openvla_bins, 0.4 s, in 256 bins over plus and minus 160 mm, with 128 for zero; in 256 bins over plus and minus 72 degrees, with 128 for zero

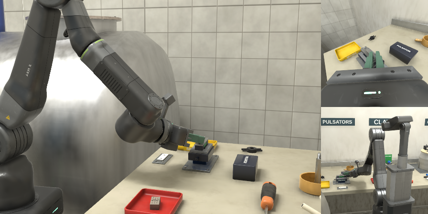R 107 91 1078, 78 21 59, 57 15 -81, 8. Camera 367, 0 -98 -18

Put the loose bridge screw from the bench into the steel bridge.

128 124 127 127 128 128 46
